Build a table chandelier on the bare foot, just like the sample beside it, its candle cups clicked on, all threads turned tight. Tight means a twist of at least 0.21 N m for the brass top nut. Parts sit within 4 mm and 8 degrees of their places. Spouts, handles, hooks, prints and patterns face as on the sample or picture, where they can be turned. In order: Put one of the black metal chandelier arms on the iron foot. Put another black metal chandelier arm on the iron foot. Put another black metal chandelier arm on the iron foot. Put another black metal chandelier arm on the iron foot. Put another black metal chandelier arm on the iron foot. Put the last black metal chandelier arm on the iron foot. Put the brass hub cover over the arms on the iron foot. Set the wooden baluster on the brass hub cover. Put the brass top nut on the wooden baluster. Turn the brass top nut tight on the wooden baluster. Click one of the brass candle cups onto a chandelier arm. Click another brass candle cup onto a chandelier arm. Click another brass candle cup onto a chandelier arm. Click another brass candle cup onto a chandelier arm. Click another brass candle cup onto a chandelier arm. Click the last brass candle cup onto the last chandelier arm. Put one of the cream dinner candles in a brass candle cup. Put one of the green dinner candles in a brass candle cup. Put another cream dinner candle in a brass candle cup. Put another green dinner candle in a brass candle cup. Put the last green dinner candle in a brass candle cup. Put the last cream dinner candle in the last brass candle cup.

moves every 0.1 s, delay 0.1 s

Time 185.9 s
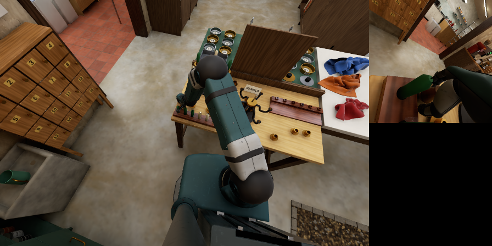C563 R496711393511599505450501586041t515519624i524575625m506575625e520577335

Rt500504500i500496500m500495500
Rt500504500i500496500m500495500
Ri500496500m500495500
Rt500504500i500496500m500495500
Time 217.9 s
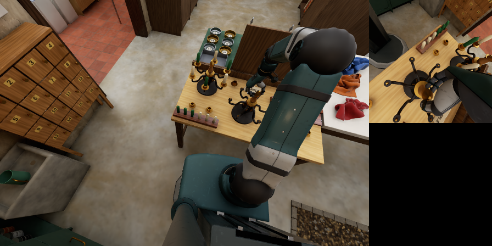C563 R602658379560580495420560506030t515525623i524571626m506570625e569546316

R502500494500443500500
R503500494500445500500i499498499
R503499495500448500500t500501500
R503500497500460500500t499500500
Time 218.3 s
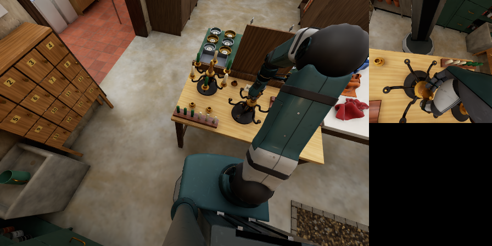C563 R602658378544580542442560445030t516525624i524570625m506571625e569542312

R503500498500475500500t499500500m500499500
R502500500499488500500
Ri500499500
R500500500500499500500t500499500
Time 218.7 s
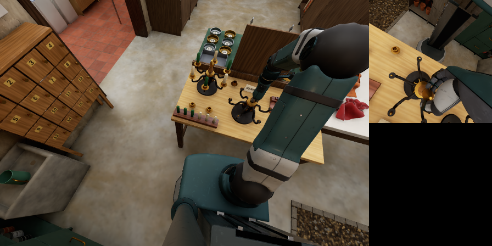C563 R602658378533580550456560433030t515525624i524570625m506571625e569541311

Rm501498499
hold
Ri501499500
R500500501500502500500t500503501i500501501m500501501
R499500501500509500500
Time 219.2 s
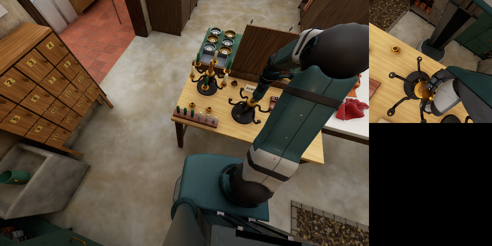C563 R602658378533580550456560433030t515524624i524569625m507570624e569541311

R498500502500519500500t500503500
R498500503500534500500i500497499m500498499
R497500504500546500500t501507498i499494498m500495498
R497500506500553500500t502513497i499491498m499492498
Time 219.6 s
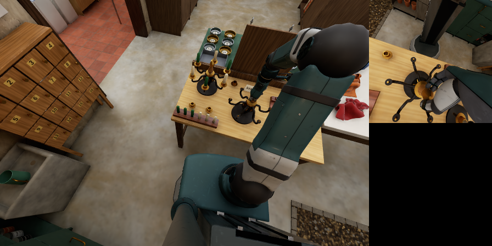C563 R602658378549580534434560455030t515526624i524570626m507571625e569543313

R499500507500557500500
R500500507500558500500t501510498i499493499m500495499
R501500507500558500500t501512497i498492498m500495498
R503500507500557500500
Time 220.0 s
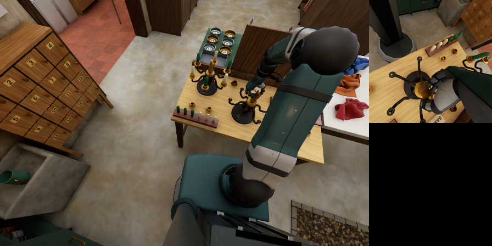C563 R602658379558580484423560520027t516527624i525570626m506569625e570548318

R504500506501557499500t501515496i498491498m500495498
R505501505501558499500
R506500504500558500500m500498500
R506500503500557500500
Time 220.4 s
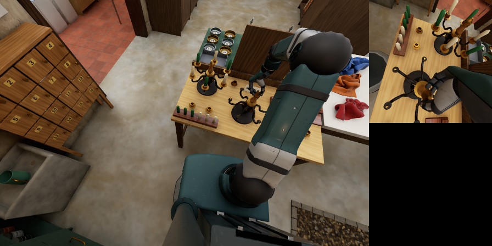C563 R602658380525580445466560572026t515527624i524568625m506567624e574552320

R507500501501557500500
R507500500501557499500
R507500499500558500500
R506501498500558500500
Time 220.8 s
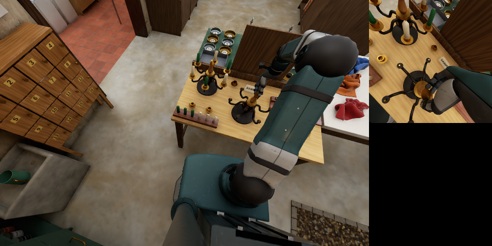C563 R603658380475580445533560573026t514526624i524568625m506566624e578551318

R505501496500558500500
R504500495500557500500
R503500495500557500500t505517495i499495499m500499500
R501500494500558500500
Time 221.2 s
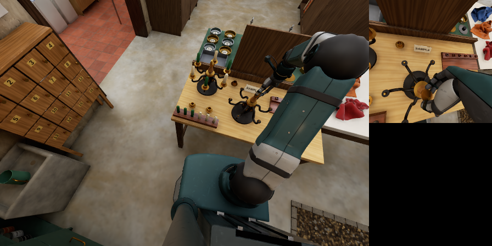C563 R603658379444580478574560530026t512526624i524567625m506566624e578548315

R500501494500558500500
R499501495500557500500
R498501496500557500500
R496501496500558501500
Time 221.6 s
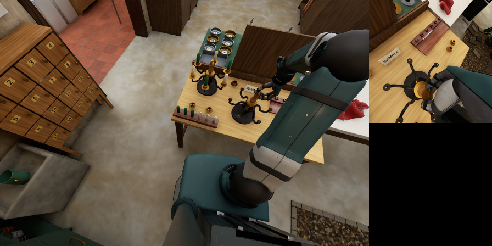C563 R603658378451580535566560455026t512527624i523567625m506568624e575542310

R495501497500558501500t507516496
R495501499499556501500
R495501500499552501500
R496501500500539500500
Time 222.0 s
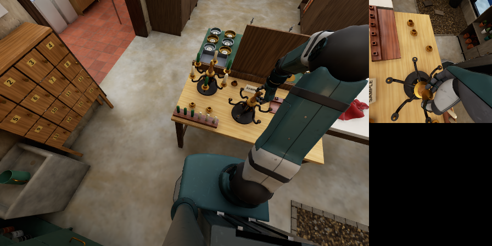C563 R603658378493580560509560420026t513527624i524568625m506568624e571541309

R498502500500525500500
R500502500500513500500t506515496i499493498m500496499
hold
R501501500
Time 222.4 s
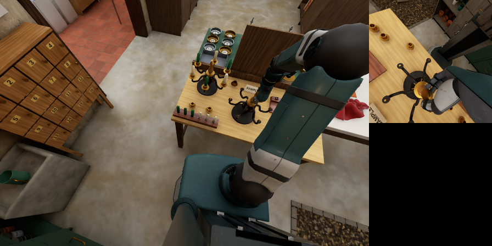C563 R602658378513580558482560422026t513527624i524568625m506568624e570541310

hold
R501501500500498500500t505512497i499495499m500497500
R502501500501491500500t502504499i500498500m500499500
R504501500501481500500t500499500i500501500m500501500
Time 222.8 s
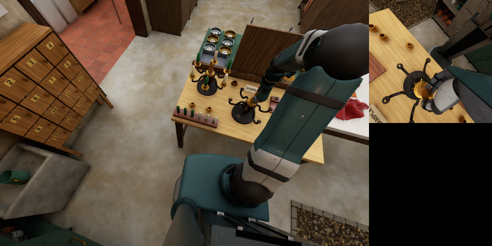C563 R602658378512580559484560421026t514527624i524568625m506568625e571541309

R505502500500466500500t499497500i500503500m500503500
R506501501500453500500m500503500
R507500502501446500500
R505500503501443500500i500499500
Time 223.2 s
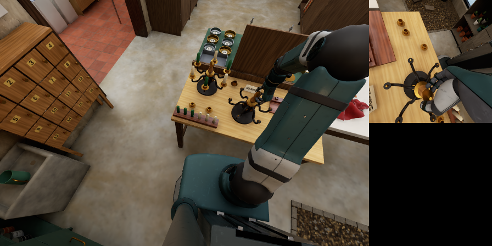C563 R603658378484580558521560423032t514524624i524571625m505571625e572541309

R504500504500443500500
R504501505500443500500m500498500
R503500505501442500500
R501500505500442500500
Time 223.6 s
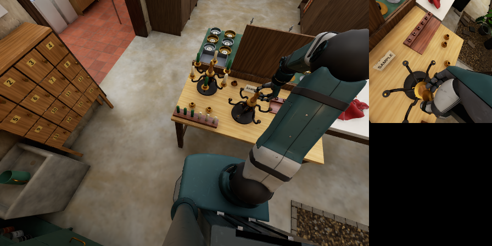C563 R604658379443580519575560474032t513523624i524570625m505570625e577545312

R499500506500443500500t500501500
R498500506500443500500
R497500505500442500500
R496500505501442500500
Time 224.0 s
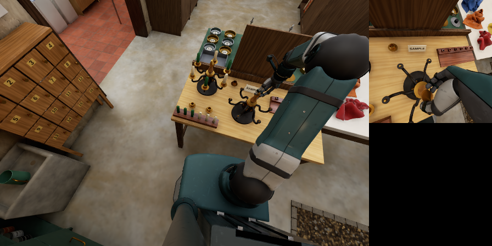C563 R603658379448580469568560541032t513523624i524570625m505569625e578550316

R495500504500442500500
R495500503500443500500t500502499
R494501501500443500500
R494500500500442500500
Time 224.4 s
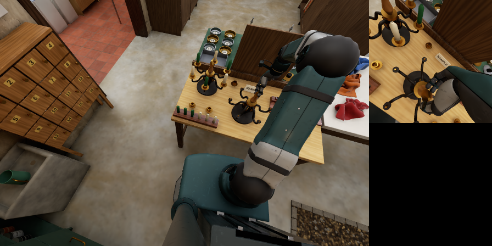C563 R603658380484580442521560577032t513523624i524570625m505569625e577552319

R494500499500442500500
R494500498500443500500t500502500
R495500496500443500500
R496500495500443500500
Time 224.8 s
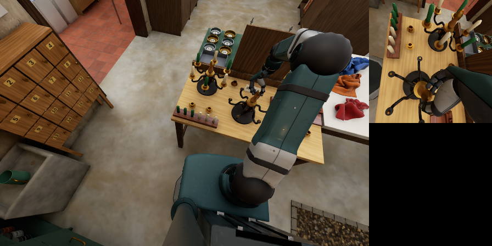C563 R602658380540580455447560560031t514524624i524570625m505569625e572550319

R497500494500443500500
R499500493499442500500t500501500
R500499494499442500500
R501500494500443500500t500499500
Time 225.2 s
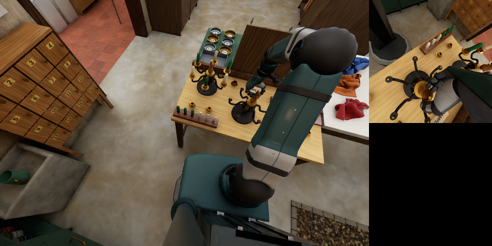C563 R602658379560580502420560498030t514525624i524571625m505569625e569545315

R503500494500445500500
R504499495499449500500
R503500497500461500500
R502500498500474500500
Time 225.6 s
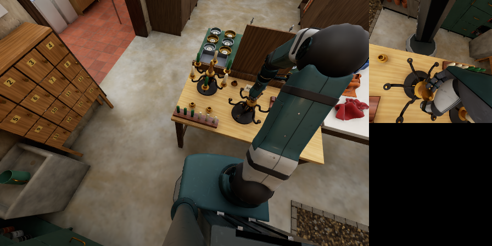C563 R602658378541580544446560441032t514524624i524571625m505570625e569542311

R502500499500487500500m500499499
R501500500
Rm501498499
hold
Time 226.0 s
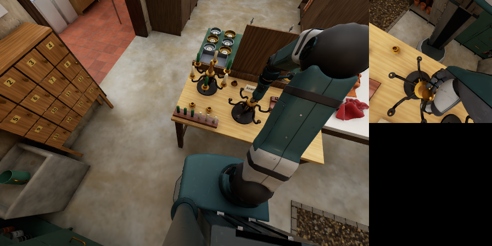C563 R602658378533580551456560433032t514524624i524571625m505570624e569541311

hold
hold
R500500501500508500500t501503501m501501501
R499500502500519500500m500502501
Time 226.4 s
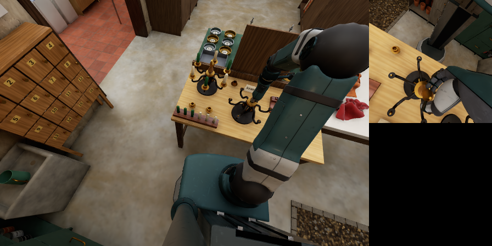C563 R602658378534580550455560434031t514524624i524571625m506570624e569541311

R498500503500534500500t501504500
R497500505500547500500t501501500m500499500
R497500506500553500500t501506498i500496499m500496499
R498500506500556500500t502512497i499493499m500494499
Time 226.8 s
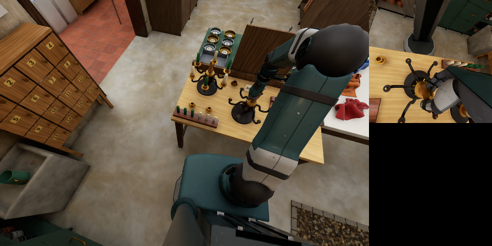C563 R602658379555580523426560469030t514526625i524571626m506572625e569544315

R500500506500557500500t502515496i499491498m500493498
R501500506500558500500
R503500506500558500500t501510498i499494499m500496499
R504500506500557500500
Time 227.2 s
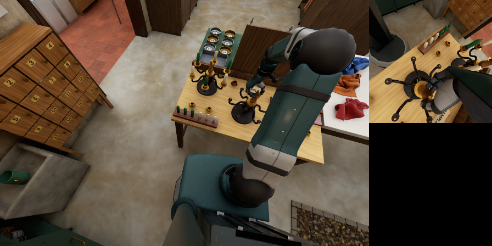C563 R602658379553580472429560536027t514527624i525570625m506569625e571549319

R505500505500557500500
R506500504501558499500t502513496i498493498
R506500503501558499500t502515496i498492498m500497499
R506500502501557500500t502517495m500496499
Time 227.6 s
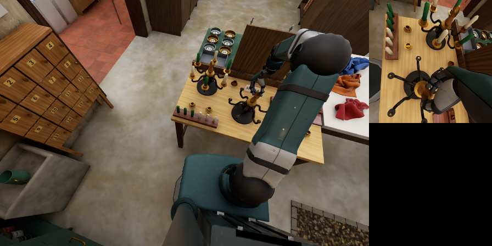C563 R602659379519580443474561575027t514526624i524569625m506568625e574552320

R507500501500557500500
R507499499500558500500
R506499498501558499500m500497499
R506500497501558499500
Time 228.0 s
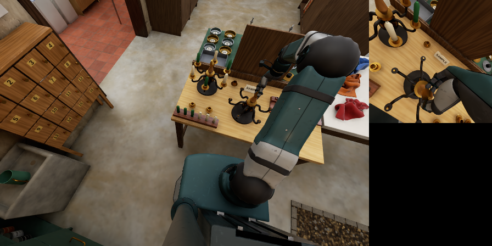C563 R603659379463579452548561563027t513526624i524569625m506568625e578550317

R505500496500557500500
R504500496500557500500
R502500495500558500500
R501499495501558500500
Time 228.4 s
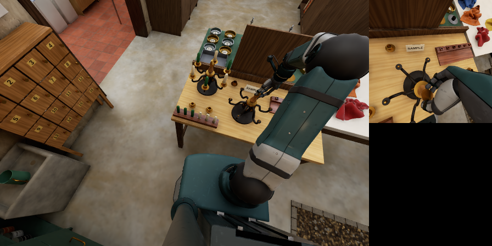C563 R603659379440580497580560504027t512526624i524568625m506568624e578546313

R500500495500558500500t506517496
R498500495500557500500
R497500496500557500500
R496500497500558500500
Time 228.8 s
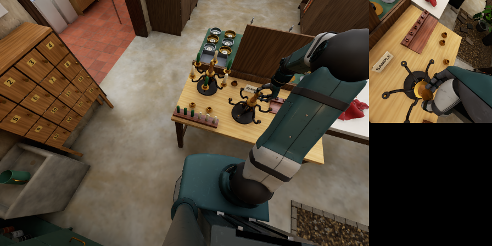C563 R603659378459580544555560442027t511527624i524568625m506569625e574542309

R495500498500556500500t508517496
R496500499500552500500
R497500500500540500500
R499500501500525500500
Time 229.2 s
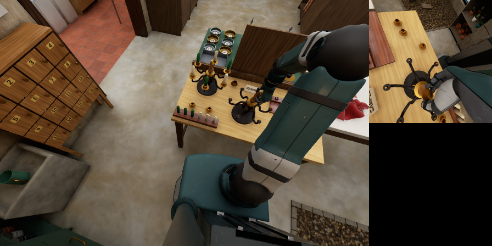C563 R603659378503580560496560420027t513527624i524569625m506569625e571541309

R500500500500513500500
hold
hold
R503501500500491500500t505513497
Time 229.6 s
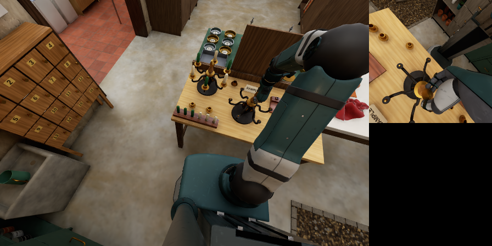C563 R602659378513580558482560422027t513528624i524569625m506570625e570541310

R504501499500480500500t502506499i500497500m500498500
R506500500501465500500t499499500i500501500m500501500
R507500501501452500500t499497500i500503500m500503500
R507501501500446500500
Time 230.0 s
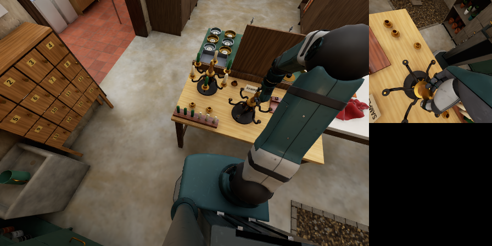C563 R603659378490580559513560421029t514526625i524570625m506571625e573541309

R505501502500444500500
R504500504500443500500i500499500
R503500505500442500500m500498500
R503500505501442500500
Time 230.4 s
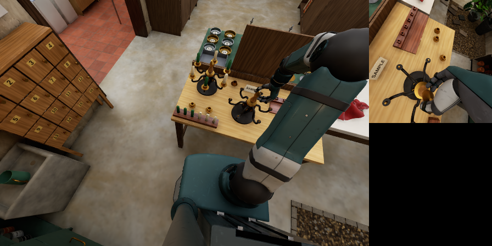C563 R603659379449580531568560458033t513523625i524572625m506572625e576544311

R501500506501443500500
R500500506500443500500t500502499
R499500506500442500500
R497500506500442500500t500503499
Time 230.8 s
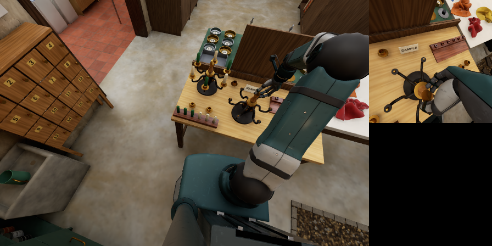C563 R604659379443580481576560525033t513523624i524571625m506570625e578549316

R496500505500442500500
R495500504500443500500
R495500503500443500500t499504500
R494500501500442500500
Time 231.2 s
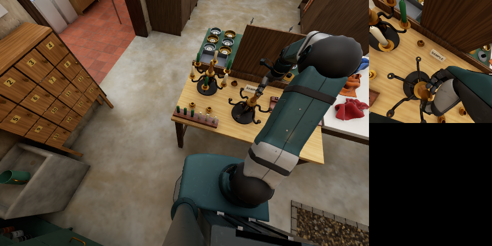C563 R603659380478580444529561574033t514523624i524571625m506570625e577552320

R494500500500442500500
R494500499500443500500
R494500498500443500500
R495500496500442500500t500503499
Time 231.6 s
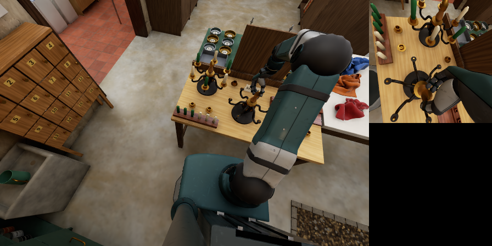C563 R602659380529580447461560570031t513524624i524571625m506570625e573551320

R496500495500443500500
R497500494500443500500
R498500494499443500500t500501500
R500500494499442500500
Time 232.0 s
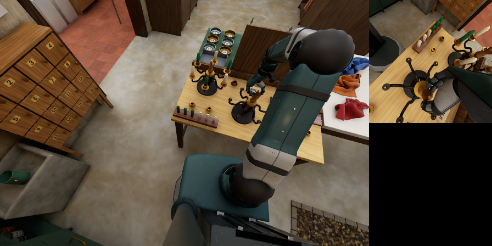C563 R602659379559580489422560515030t513526624i524572625m506570625e569546317

R501500494500443500500
R502500494500445500500
R503500495500449500500t500499500
R503500497500460500500
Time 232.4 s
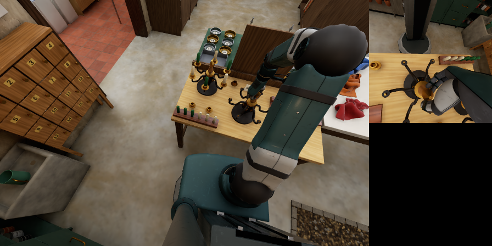C563 R602659378548580537437560451030t513526624i524571625m506571625e569542312

R503499498500474500500
R502500499500487500500
Rm500498499
hold
